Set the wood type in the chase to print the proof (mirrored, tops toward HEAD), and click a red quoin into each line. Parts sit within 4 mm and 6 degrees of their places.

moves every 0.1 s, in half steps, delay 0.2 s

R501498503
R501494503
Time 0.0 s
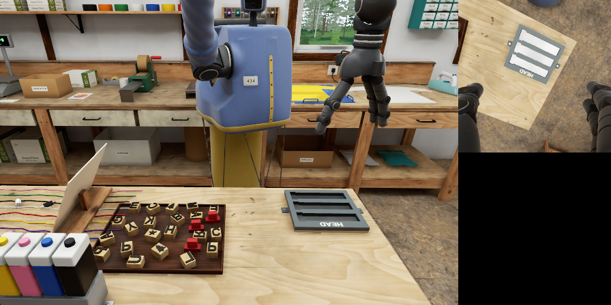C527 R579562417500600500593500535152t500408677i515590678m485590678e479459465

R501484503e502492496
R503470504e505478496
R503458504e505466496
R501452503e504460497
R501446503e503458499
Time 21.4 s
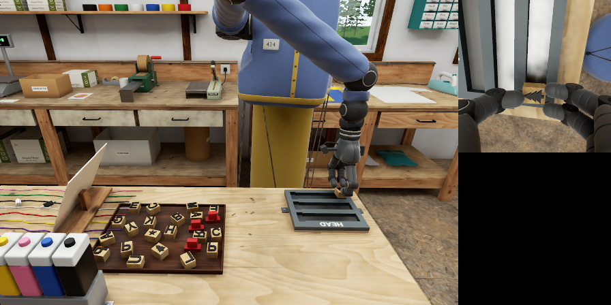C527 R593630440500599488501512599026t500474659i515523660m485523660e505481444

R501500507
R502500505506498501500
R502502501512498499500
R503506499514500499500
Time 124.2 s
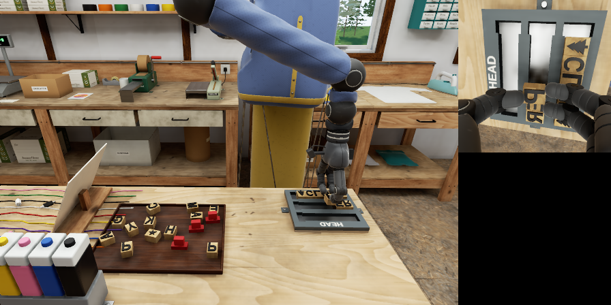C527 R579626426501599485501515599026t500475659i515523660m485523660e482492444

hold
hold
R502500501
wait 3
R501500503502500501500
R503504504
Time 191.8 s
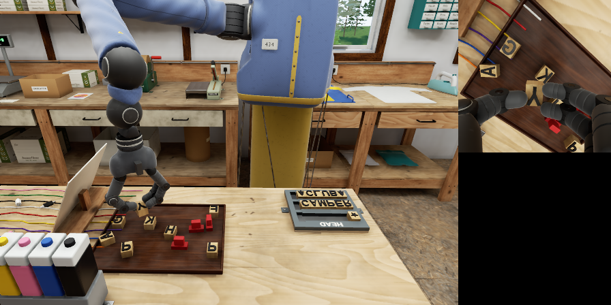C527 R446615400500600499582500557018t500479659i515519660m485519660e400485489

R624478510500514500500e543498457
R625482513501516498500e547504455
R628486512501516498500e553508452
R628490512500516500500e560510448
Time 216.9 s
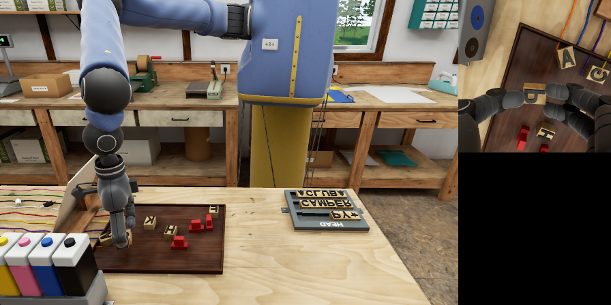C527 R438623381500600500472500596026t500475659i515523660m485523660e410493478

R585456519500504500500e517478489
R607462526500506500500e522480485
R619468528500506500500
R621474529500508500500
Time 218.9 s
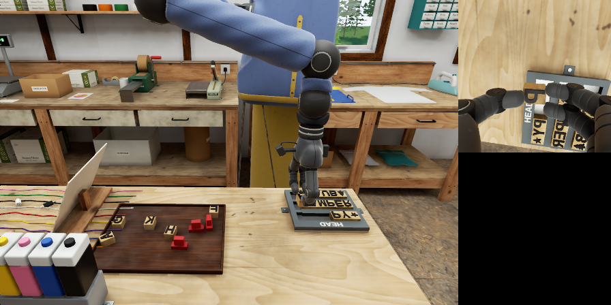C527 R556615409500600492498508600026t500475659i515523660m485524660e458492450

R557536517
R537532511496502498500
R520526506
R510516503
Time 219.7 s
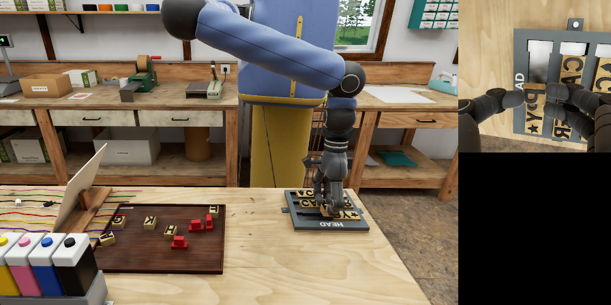C527 R572626413500599488501512599026t500475659i515523660m485523660e474501444

R501500503
R501504503
R503508504
R504510502501500503500
R504510502
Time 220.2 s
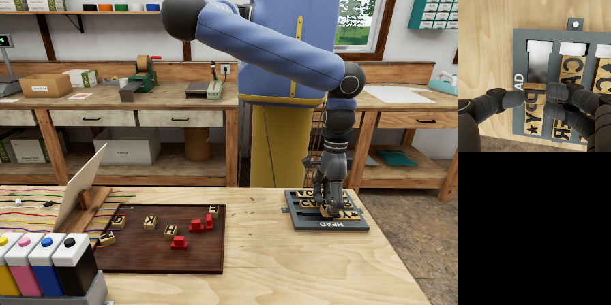C527 R572627413500599488501512599026t500475659i515523660m485523660e474502444

R504510502
R501508503
R501504503
R503500504
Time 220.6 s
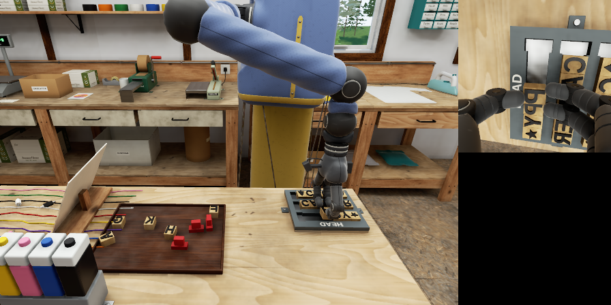C527 R573629413499599489501511599026t500475659i515523660m485523660e476503444

R502500505
R503500504504500500500
R502502501512500499500
R503506499514500499500
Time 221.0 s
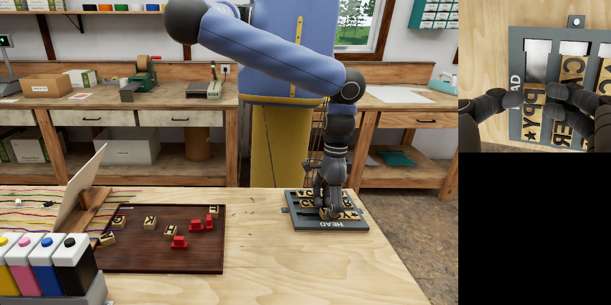C527 R573630413499599489501511599026t500475659i515523660m485523660e476504444

R503508499514500499500
R504506500511500501500
R507504499506500501500
R509502500
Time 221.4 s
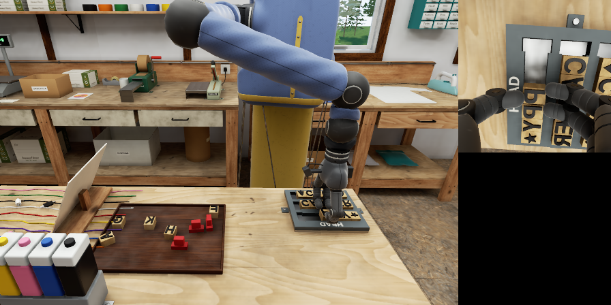C527 R573631413500600498501502600026t500475659i515523660m485523660e476506444

R508500502
R506500501
Rt500506497i500496498m500496498
R504498502t500502499i500499500m500498500
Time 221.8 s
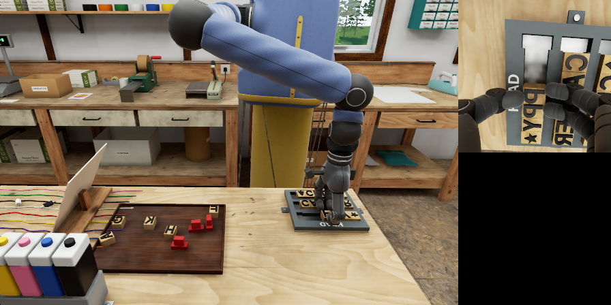C527 R574632413500600501501499600026t500475659i515523660m485523660e478507443

Rt500499500i500501500m500501500
Rt500498500i500502500m500502500
Rt500497500i500503500m500503500
hold
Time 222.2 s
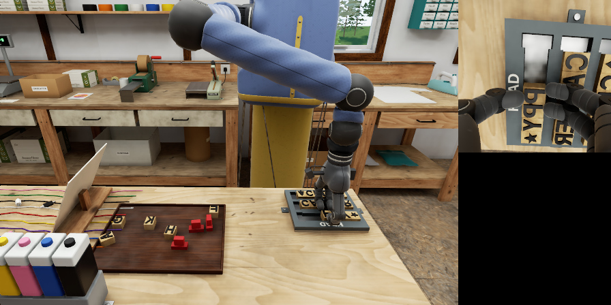C527 R574633413500600500501500600027t500474659i515523660m485523660e478507443

hold
hold
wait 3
R500486500500506500500t500504500i500496500m500496500e504472500
R494470499500514500500t500504499i500498499m500498499e506448501
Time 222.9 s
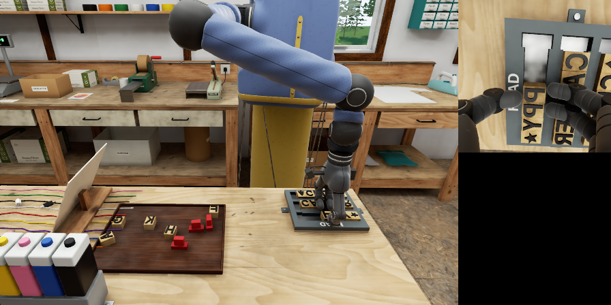C527 R574633413500600500501500600032t500472659i515526660m485526660e478507443

R477454497500524500500t500504500i500497500m500497500e481454506
R456444497500532500500t500502499i500499499m500499499e450468512
R425446491500540500500t500501500i500499500m500499500e426474519
R399444484500544500500t500500499i500498499m500498499e420444527
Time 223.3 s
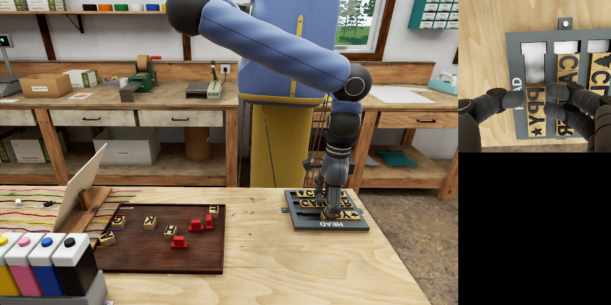C527 R570626412500600500514500599025t500476659i515523660m485523660e477499444

R384452483500548500500t500499500i500500501m500500501e411442534
R381460486500552500500e405470537
R377470484502556501500t500500501e399492541
R376476481502558501500
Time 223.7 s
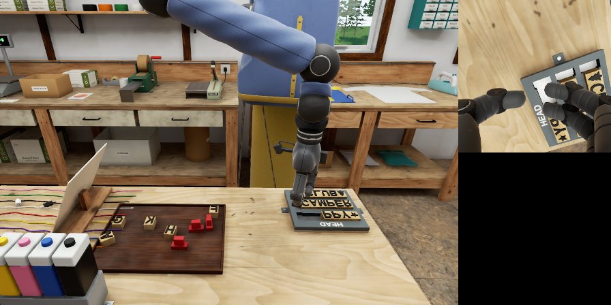C527 R548615409500600500546500589024t500476658i515523660m485523660e460488450

R375482483499560502500
R375484483499562502500e423476545
R375486483501562503500e432468545
R376488481501562503500e430490546
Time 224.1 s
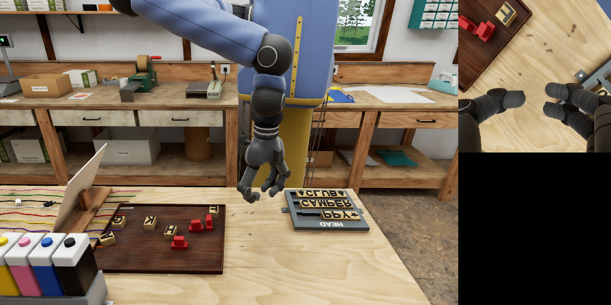C527 R524611405501600500576500565025t500476659i515523661m485523660e438487459

R375496483499564502500e427516547
R373496482499564502500e429520548
R375500483500564500500e437520545
R376502481500562500500
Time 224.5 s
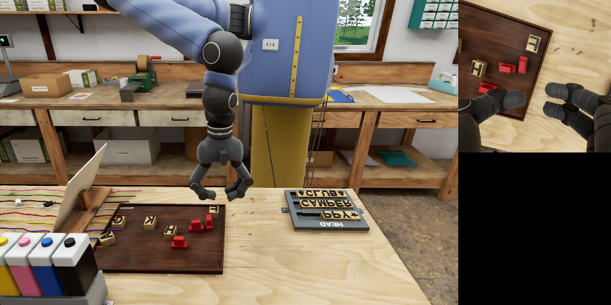C527 R493609400500600500599500516025t500476659i515523661m485523660e422484470

R375504483499560502500
R375506483501558503500
R375512483501556503500e462524532
R378518482499552502500e470520527
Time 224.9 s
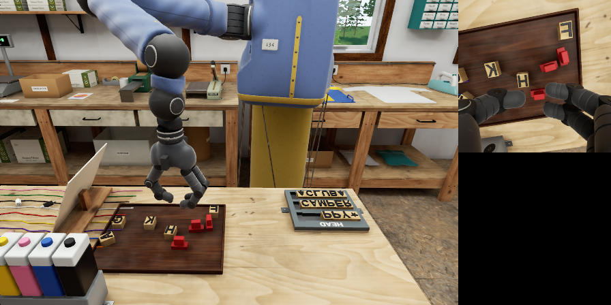C527 R465610396501600500596499470025t500476659i515523661m485523660e408488480

R381522484498548504500
R386524484498544504500
R403530486499540502500
R420532489499534502500
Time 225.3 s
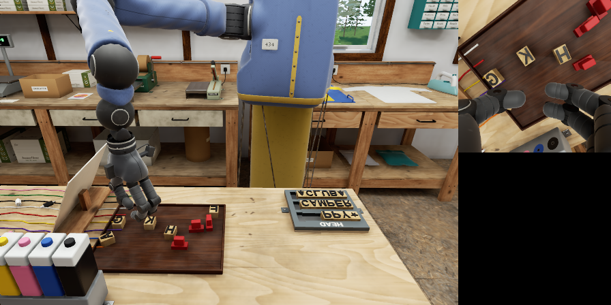C527 R438615392500600501577500437025t500476659i515523661m485523660e401493487

R445534493499526502500
R466532495499516502500
R483526498e503518495
R496514500499502502500e507510492
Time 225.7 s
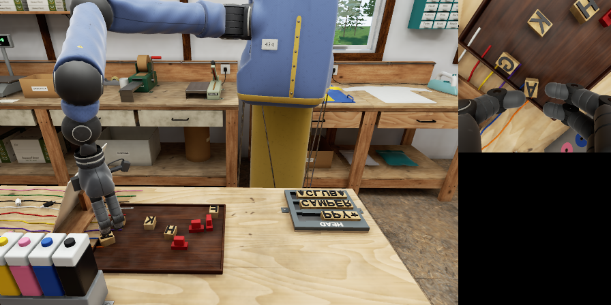C527 R422623389501600501561500420025t500476659i515523661m485523660e398500489

R501504503
hold
hold
R504498502
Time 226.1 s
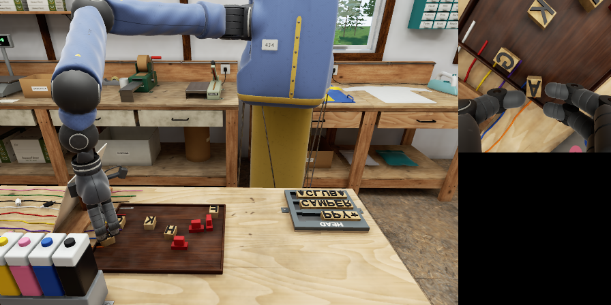C527 R420626389500600501559500419025t500476659i515523661m485523660e398502489

hold
hold
R504506502
R504516502499500502500
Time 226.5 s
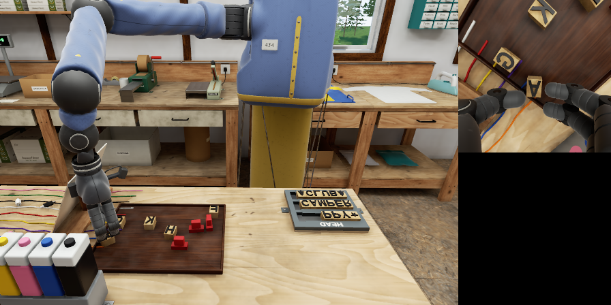C527 R420626389500600500559500419025t500476659i515523661m485523660e398502489

R504522502
R504520502
R502516501
R502512501
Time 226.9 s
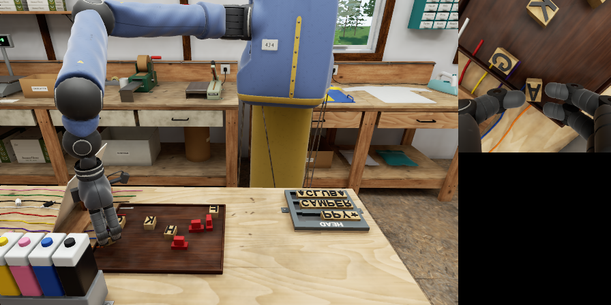C527 R421631389500600500559500419025t500476659i515523661m485523660e398504488

R504508502
hold
R502500501
Rt500504500i500495500m500495500
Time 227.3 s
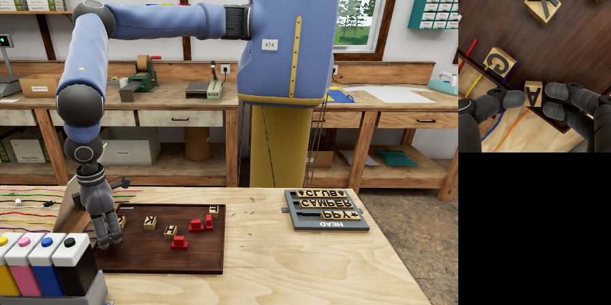C527 R421634389500600500559500419025t500476659i515523661m485523660e399506488

Rt500505500i500494500
Rt500499500m500494500
Rt500500499i500499499m500499499
Rt500503497i500498498m500498498
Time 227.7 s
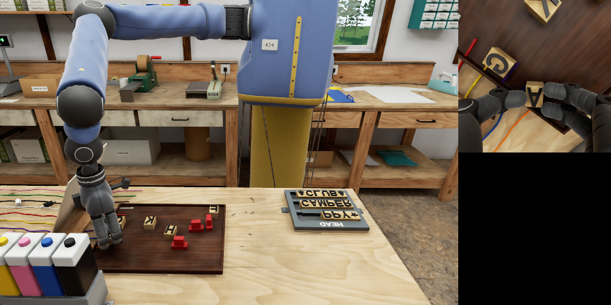C527 R421634389500600500559500419019t500478659i515520661m485520661e399506488

Rt500504498i500499499m500500499
R501496503m500499499
R502492501t500504498i500498499m500498499
R502486501t500505498i500497499m500497499
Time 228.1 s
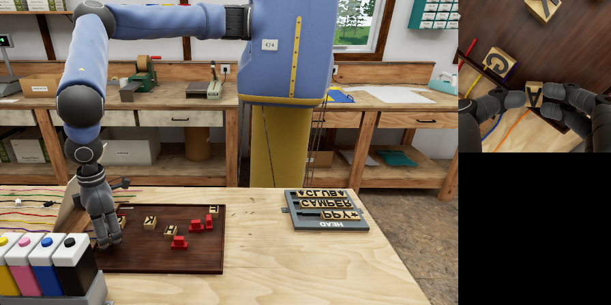C527 R421634389500600500559500419019t500478658i515519660m485519660e399506488

R504476502
R504466502
R504460502t500506497i500495498m500495498
R504460502e504478497
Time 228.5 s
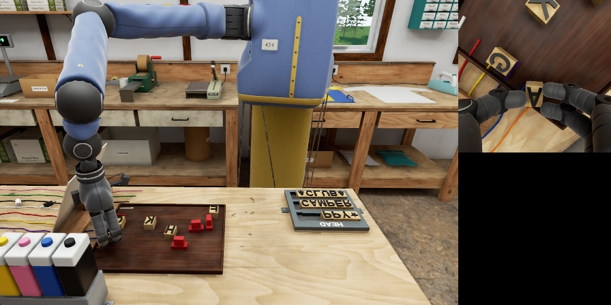C527 R421631389499600500559500419019t500478658i515519660m485519660e398505488

R504472502e505484496
Re506498494
hold
hold
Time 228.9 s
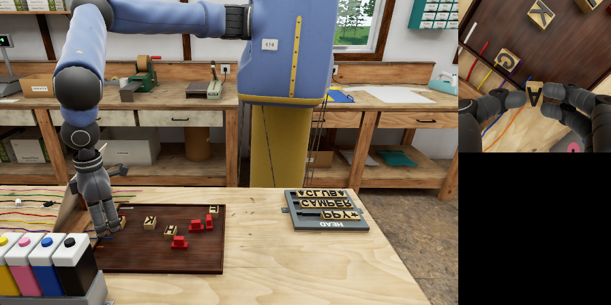C527 R421624389499600500559500419019t500478658i515519660m485519660e398500489

R506484501500496500500
R514470503500494500500
R536458506500490500500
R562456511500486500500
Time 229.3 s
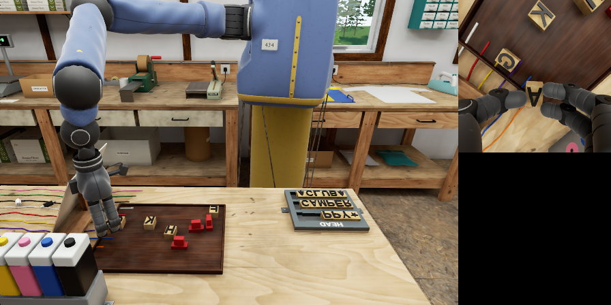C527 R421623389500600500561500420019t500478658i515519660m485519660e398500489

R592458515500484500500
R613460518500482500500e527464476
R626466520500480500500e538448468
R631472523501478498500e539464466
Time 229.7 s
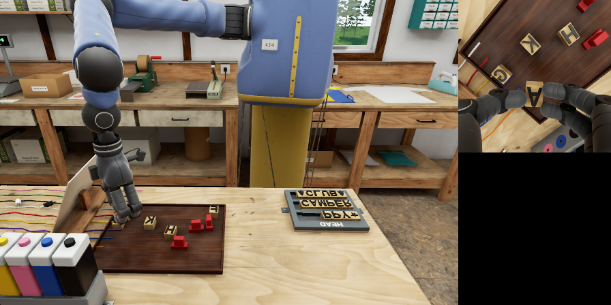C527 R433616391500600499567500426019t500478658i515519660m485519660e398495489

R633480524503478499500e537486465
R629484522501478498500e541494461
R632488521501476498500e549496456
R634492522501474498500e551498455
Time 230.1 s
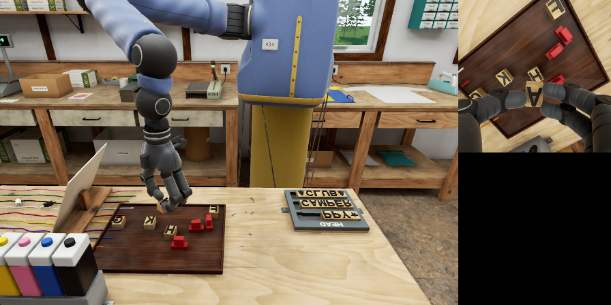C527 R464610396499600499579500439019t500478658i515519660m485519660e406487482

R634494522501474498500e557498453
R632496521498474499500
R633498524498474499500
R633502524496474498500e563508455
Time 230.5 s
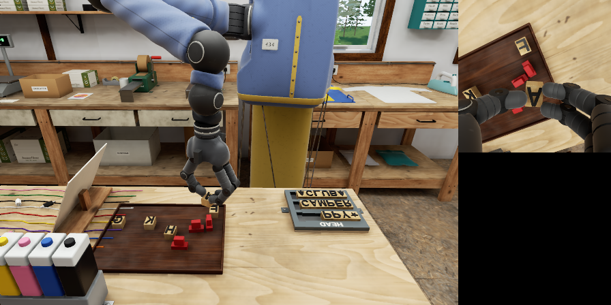C527 R492609401500600499589500455019t500478658i515519660m485519660e418485473

R632506521494476499500e570506454
R632508521494476499500e575508454
R631512523494478499500e577516455
R628516524493478501500e580516457
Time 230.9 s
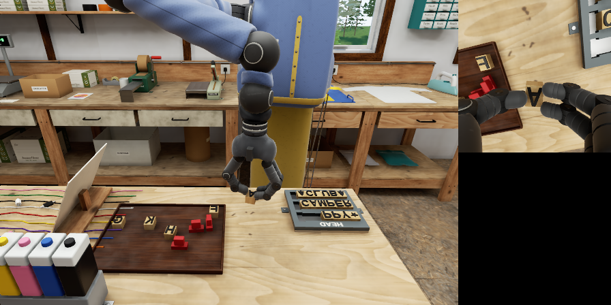C527 R521610405500600496596499473019t500478658i515519660m485519660e432485463

R625524524493480501500e586520458
R620528522494480499500e586522462
R604532518494482499500
R585536514494486499500
